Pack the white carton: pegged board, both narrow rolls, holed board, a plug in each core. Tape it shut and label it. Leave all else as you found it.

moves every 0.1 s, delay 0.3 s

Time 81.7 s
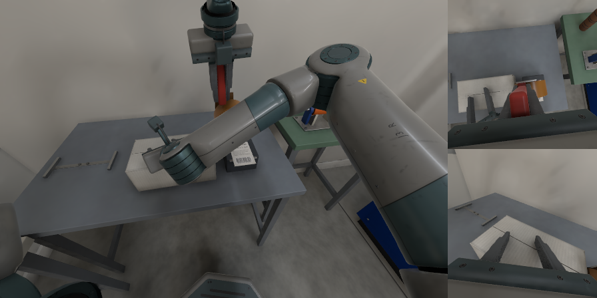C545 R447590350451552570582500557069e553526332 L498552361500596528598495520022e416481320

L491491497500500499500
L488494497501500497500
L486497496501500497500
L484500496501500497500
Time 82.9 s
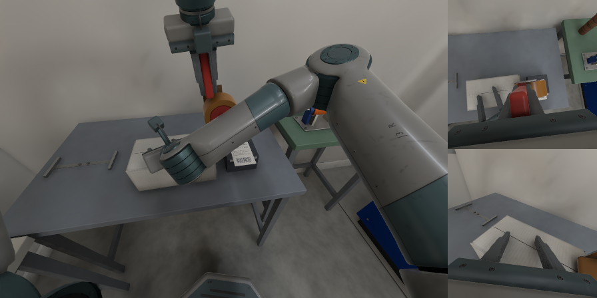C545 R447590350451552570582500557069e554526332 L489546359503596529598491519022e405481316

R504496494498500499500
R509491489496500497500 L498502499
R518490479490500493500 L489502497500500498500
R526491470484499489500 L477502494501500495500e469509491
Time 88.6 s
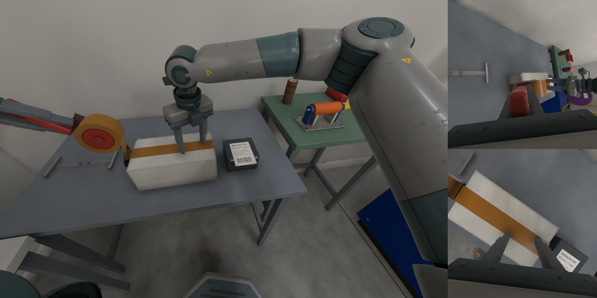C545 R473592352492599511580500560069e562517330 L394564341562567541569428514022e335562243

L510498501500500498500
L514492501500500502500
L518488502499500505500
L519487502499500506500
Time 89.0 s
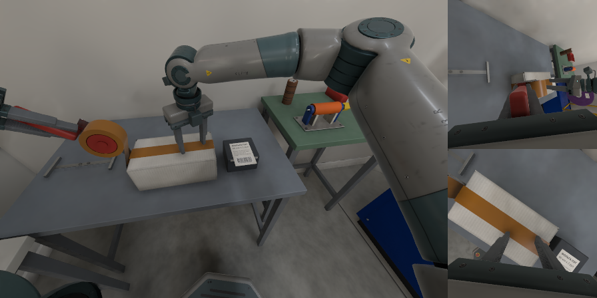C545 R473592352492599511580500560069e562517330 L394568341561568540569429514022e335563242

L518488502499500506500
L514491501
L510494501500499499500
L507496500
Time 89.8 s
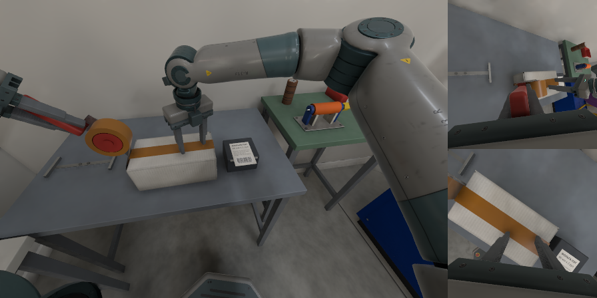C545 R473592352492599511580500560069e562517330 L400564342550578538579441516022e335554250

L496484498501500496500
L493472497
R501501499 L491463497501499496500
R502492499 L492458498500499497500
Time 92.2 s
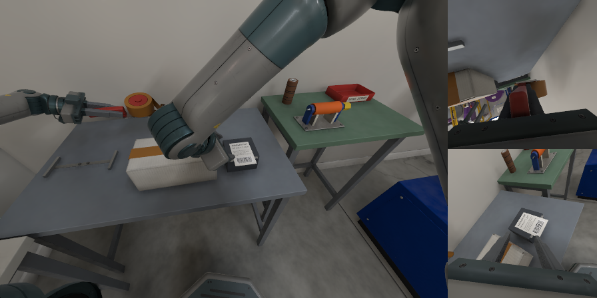C545 R502585342530571564547547425066e548484312 L394589400589532532471485594022e349544294

R523508488512513509500 L502539500
R516504491507507505500 L502529499
L502520498
R504500497 L501511499
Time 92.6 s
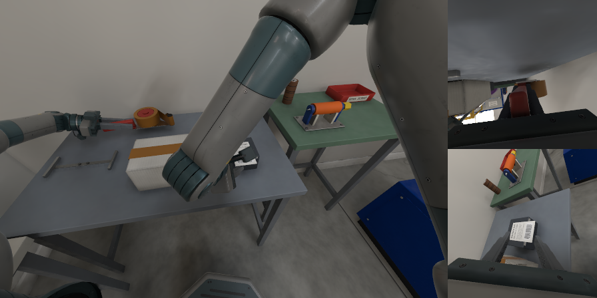C545 R512590338537560571516571432066e540487312 L394608404591527532467500594022e358556306

L501505498500500500528
hold
hold
hold
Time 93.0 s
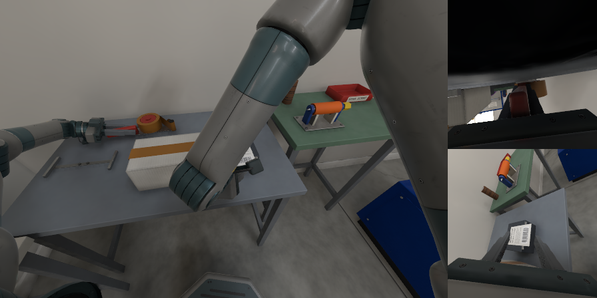C545 R515591337538558572511574434066e539488313 L394615405591527532467500594039e360562309

hold
hold
hold
hold
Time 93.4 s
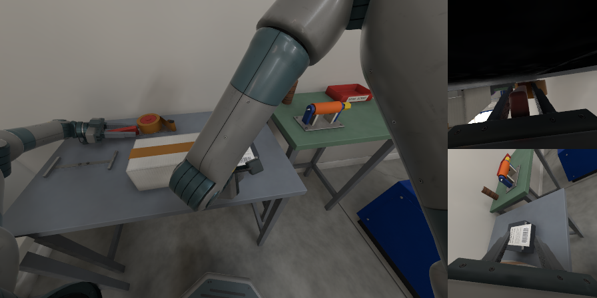C545 R515591337538558572511574434066e539488313 L394616404591527532467500594050e360563309

hold
hold
L501498498
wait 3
R505505504
R509510509500501500500
R512515515
R513516518
R511514517
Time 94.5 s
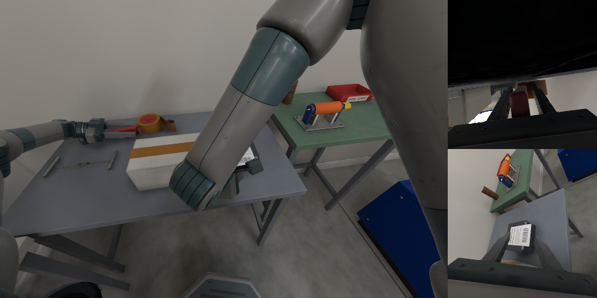C545 R515592337538558572511574434066e540489314 L394616404591527532467500594050e360563309

R509512514
R506507509
hold
R502501501
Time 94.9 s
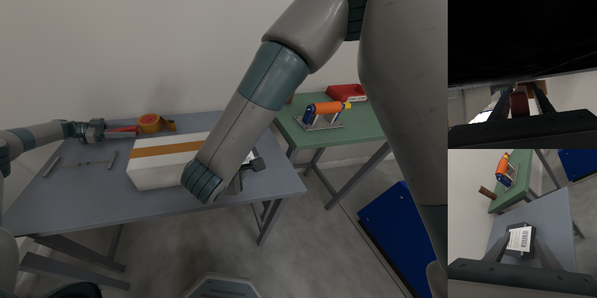C545 R519597343539558571511574434066e543493317 L394616404591527532467500594050e360563309

hold
hold
hold
R501499499500500500460 L502487498
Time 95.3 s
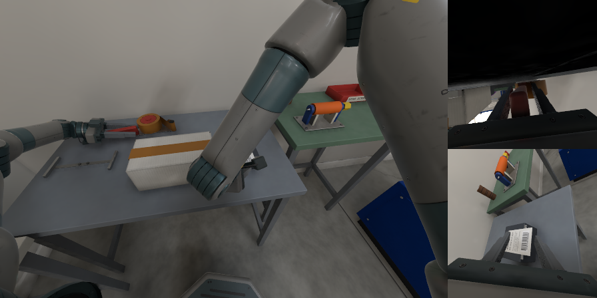C545 R520598345539558572511574434066e543494318 L394616404591527532467500594050e360563309

R501499499500500500460 L502476498
R501499498500500500460 L502460498500500501500e491476493
R500498502501500500468 L503450496500500502497e488466490
Re498502501 L507447488498501508500e481456478
R500498499 L513447476497503514495e476452467
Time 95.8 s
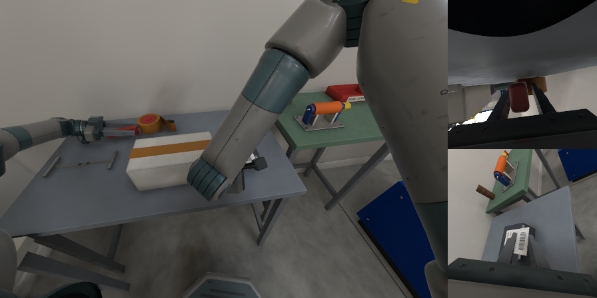C545 R520598344539558571511574433021e543494318 L394612404591527532467500594050e359561308

R501494498 L521455461495504520500e471458454
R501487497 L528463450494504525496e471468449
R501477497 L533472440494505528500e474477449
R501468498 L536478434494505529496e480480456
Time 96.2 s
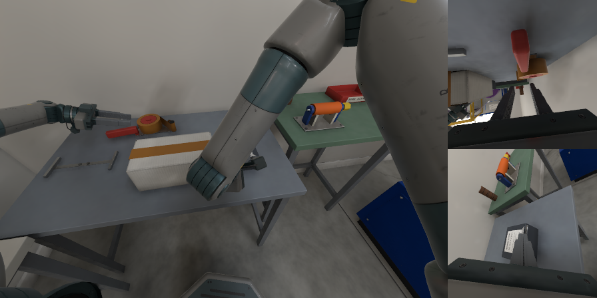C545 R520597345539557572511575435000e543494318 L397596400588536530468499595042e353549301

R501461498 L537484430494506528500
R501456498e519468479 L538488429493506527500
R499451499499497500500e524466476 L538490429493506526500
R495448500497494500500e530465474 L538490429493506524500
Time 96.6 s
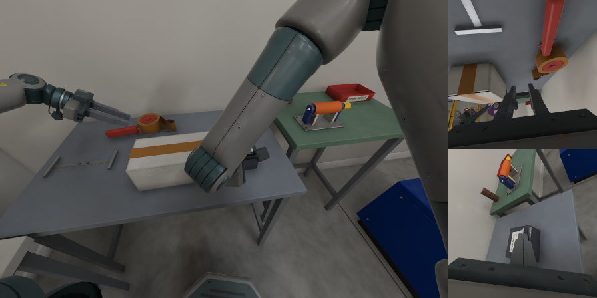C545 R520590345539558571511574434000e546489315 L407588382575562522473498596034e344539285

R484448502493483500500e543468474 L535489434494505520500
R471451503489472500500e555475477 L531489440495504516497
R456458505487460500500e560487483 L525489452496503511497
R445467505487453499500e559499493 L519490464497502507500
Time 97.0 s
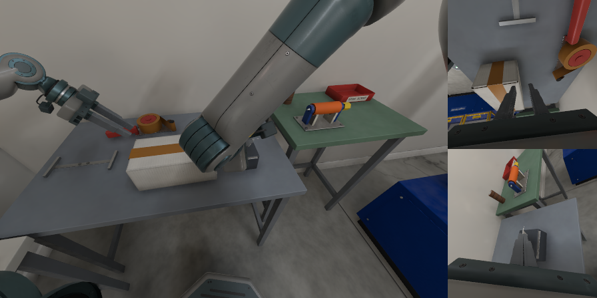C545 R519576345537559572513573433000e553478308 L419584361557581514479498598034e341535276

R437478506489449499500e552512504 L512493478
R432487506492447500500e543523513 L507496488
R428495505496446501500e534531521
R426501505499447503500e525538527
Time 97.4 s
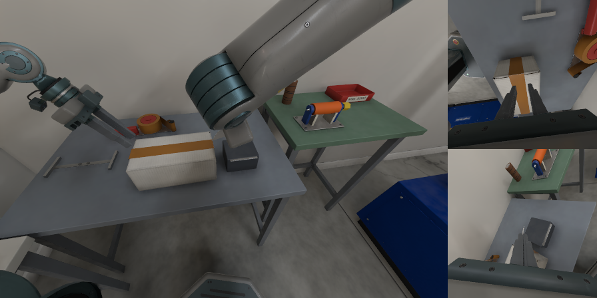C545 R505564347508570571541563434000e570472302 L426581347547588510482499598031e341532275

R425506504503449504500e515542531
R426509503505452505500e506545533
R427510503507456506500e496543532
R431509503508462507500e488539529
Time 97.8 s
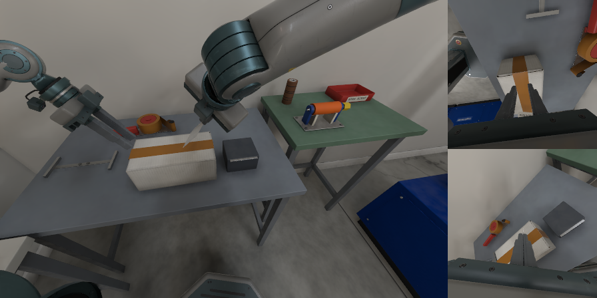C545 R483562349469573560571560463000e582479306 L427581345546588509482499598031e341531275

R442506502507472506500e482530523
R456503502505482504500
R472501500
hold
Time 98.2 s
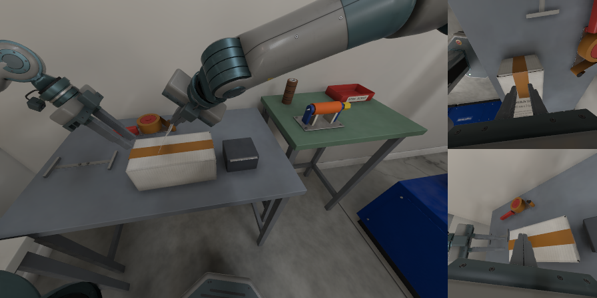C545 R460565350441567544576565502000e582491315 L427581345546588509482500598031e341531275

R495499499500498501500
R499499499500499501500
hold
hold
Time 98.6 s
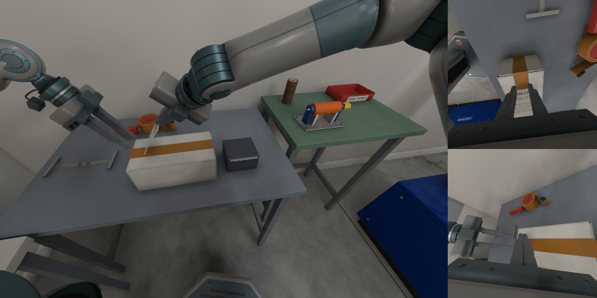C545 R451565350435565539574567513000e577496319 L427581345546588509483500598031e341531275

hold
hold
R505509499
R510519500
R518526502
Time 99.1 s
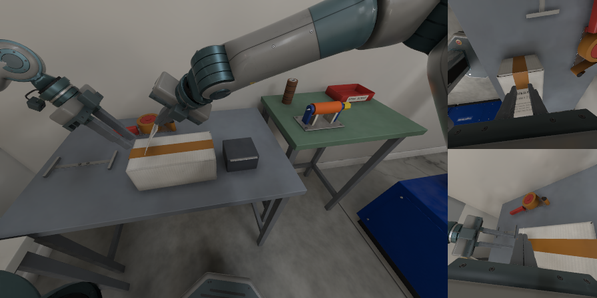C545 R451565350434564539573567513000e577496319 L427581345546588509483500598031e341531275

R523528503
R526528503e521524507
R525528503e520523506 L502499499
R521526502 L509500500
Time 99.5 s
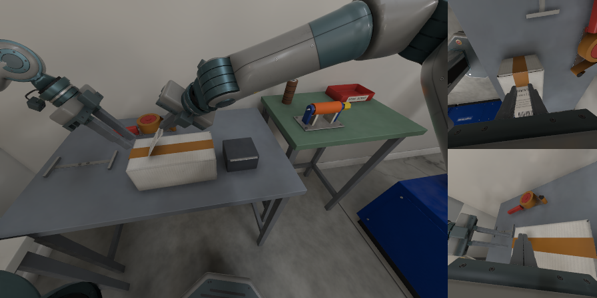C545 R454571351434564539573567513000e579500321 L427581345546588509482500598031e341531275

R516525501 L518503502
R512522501 L531505505
R509520500 L541507506
R506516500 L546508507
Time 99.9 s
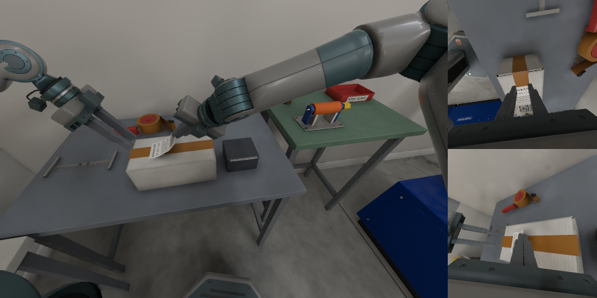C545 R461580352434564539573567513000e586508323 L428581345546588509482500598031e341531275

R504514500 L545508506
R503509499 L538506505
L529505503
L518503502
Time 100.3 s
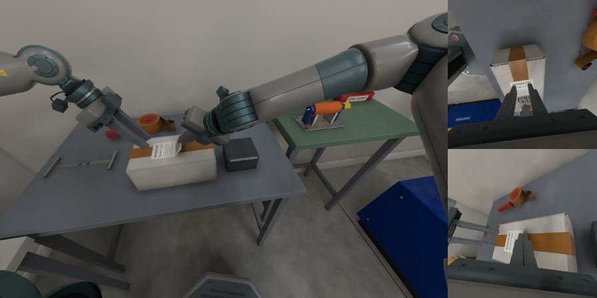C545 R464586353434564539573567513000e588514325 L440584347546589508483500598031e345526283

hold
hold
hold
L501499500
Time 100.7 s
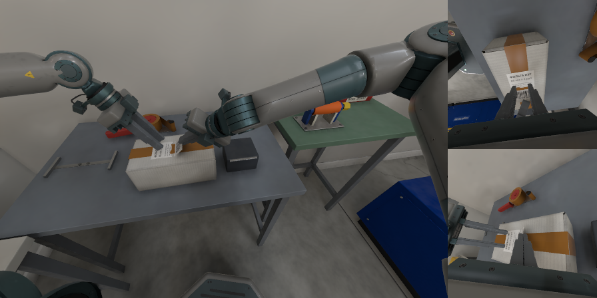C545 R464587353433563539572569513000e590517326 L449586349546589508482500598031e350522291

hold
hold
hold
L500499500
hold
L500500501
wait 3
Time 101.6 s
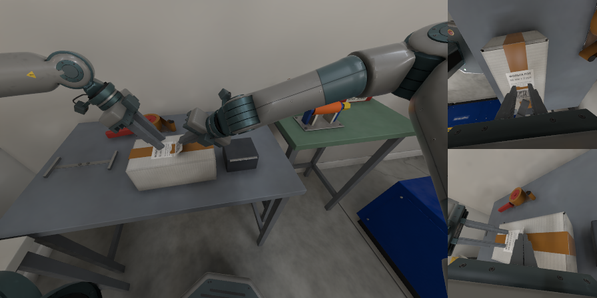C545 R464586353433563539572569513000e590517326 L449586349546588509483500598031e351522292

hold
L501505499
L501510498
L501514498e501501502
L500514499
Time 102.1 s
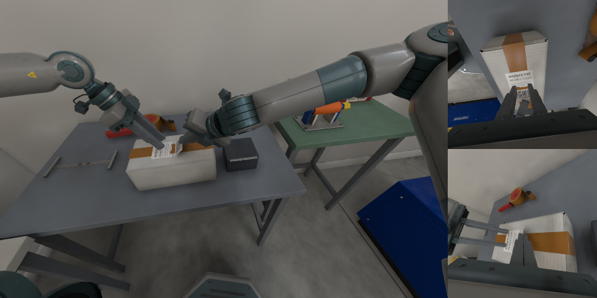C545 R464586353433563539572569513000e590517326 L449586349546588509482500598031e351522292

L500511499
L500509500
L500506499
hold
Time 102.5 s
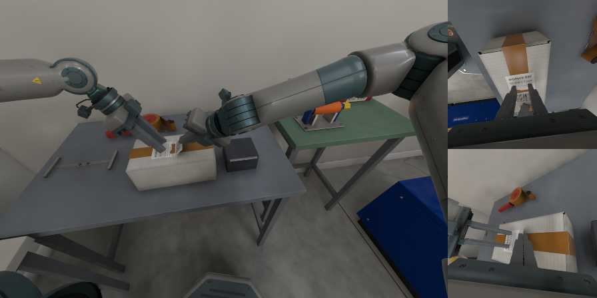C545 R464586353433563539572569513000e590517326 L449589349546588508483500598031e351522292

hold
hold
R499504499500500497515
R498503499
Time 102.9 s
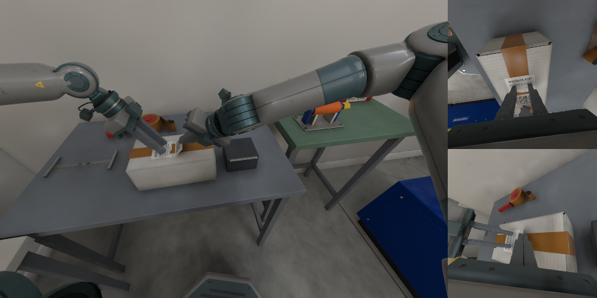C545 R464586353433563539572569513000e590517326 L449591349546588509483499598031e350523292

R496502498
R494496498
hold
R497497498
R503493499
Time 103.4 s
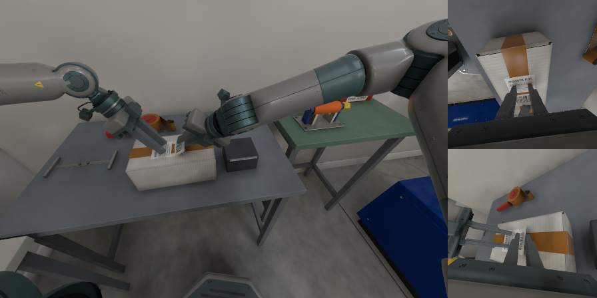C545 R464587353434564539573567513015e588516326 L449591349546588509483500598031e350523292

R510485501500500501510e510486492 L501502499
R521476503e520476485 L502495499
R530469505500500501540 L505488500
R539463505500500500532 L514486501
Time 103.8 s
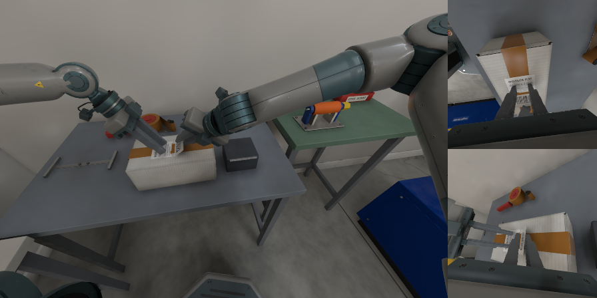C545 R463586353435565539574567513015e587515326 L449591349547588509483500598031e350523292

R547458506500500500535 L524488503500500500500
R551455507e538453456 L527497503
R553454508500500500530e536454452 L525505503
R551456508e534461453 L516510502
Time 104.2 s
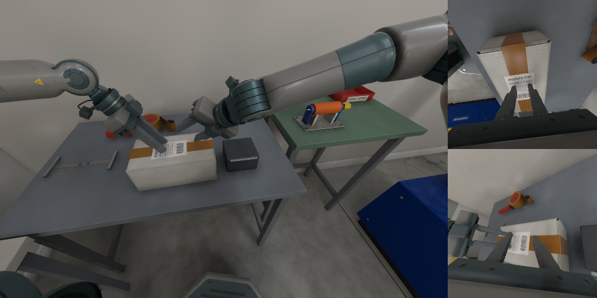C545 R473577354434564539573567513071e599503316 L451588349546588508482500598031e353520294

R547458507500500500511e534475460 L508512500
R538466505e531490471 L504509499
R529475503e526501482 L502504499
R518485501e517504491 L503494500
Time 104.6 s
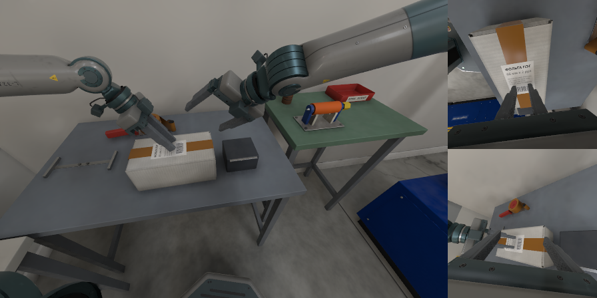C545 R489563357434564539573567513128e610490302 L458590350546588508483500598031e356519299

L506487500
L515486502
L523490502
R501499499 L526498503
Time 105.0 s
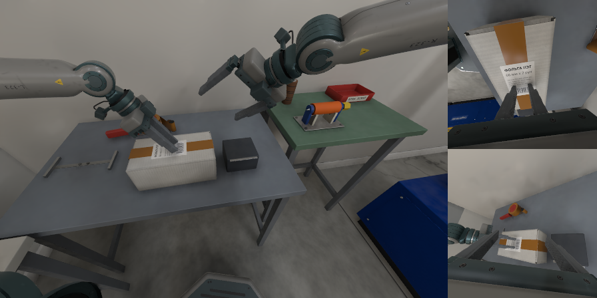C545 R497556359434564539573567513128e616490298 L458591351546588508482500598031e356519299

L524505503e521490520
L516510502
L509512500
hold
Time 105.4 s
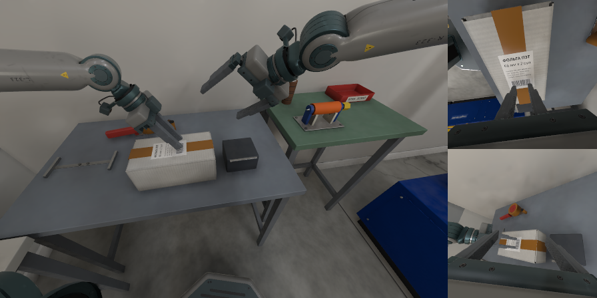C545 R498555359434565539573567513128e617490297 L463588351546588508483500598031e360516303

L501503499500500500503
L501491499
L501479499500500500536
L501460499
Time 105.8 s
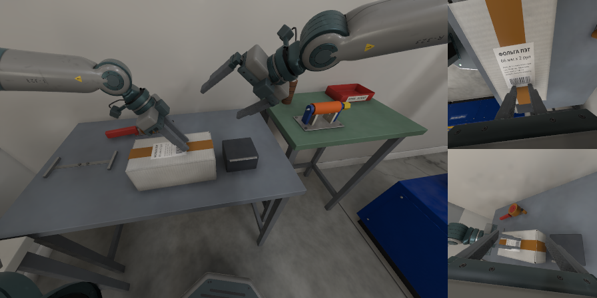C545 R498555359434565539573567513128e617490297 L467591352546588508483500598031e363514306

L500445499500500500540
L500437499500500500540e504477490
L501436499500500500528e506475491
L501446498
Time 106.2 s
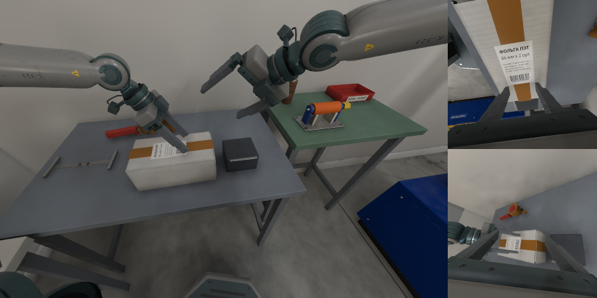C545 R498555359434565539573567513128e617490297 L467584352546588508482500598085e363512304

L501458498
L501474498
hold
hold
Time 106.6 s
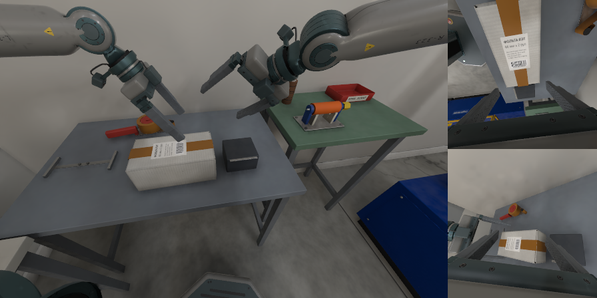C545 R498555359434565539573567513128e617490297 L467567352547588508482500598128e364506302

hold
hold
hold
hold
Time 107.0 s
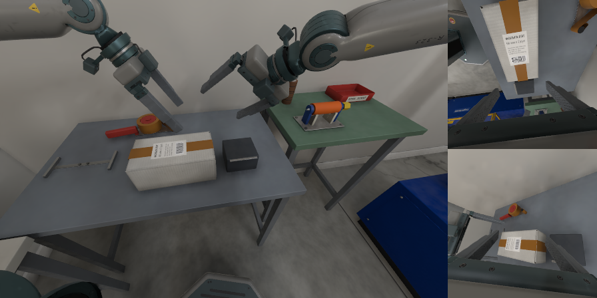C545 R498555359434565539573567513128e617490297 L467561352547588508482500598128e364504301

hold
hold
hold
hold
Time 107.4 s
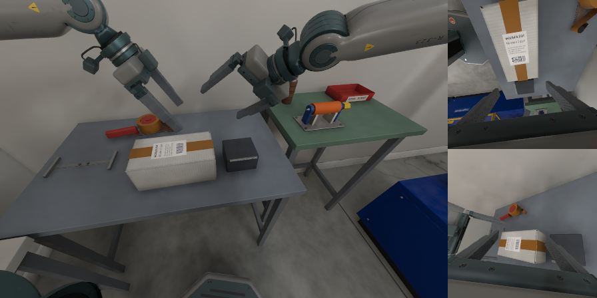C545 R498555359434565539573567513128e617490297 L468561352547588508482500598128e364504301

hold
hold
hold
hold
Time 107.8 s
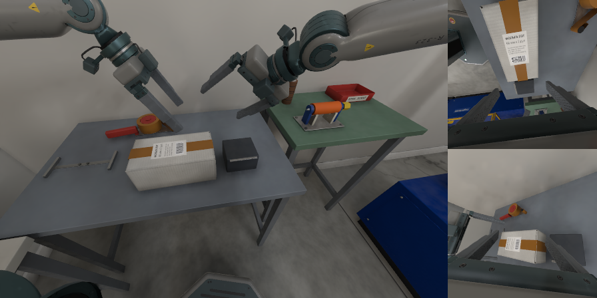C545 R498555359434565539573567513128e617490297 L468561352547588508482500598128e364504301

done
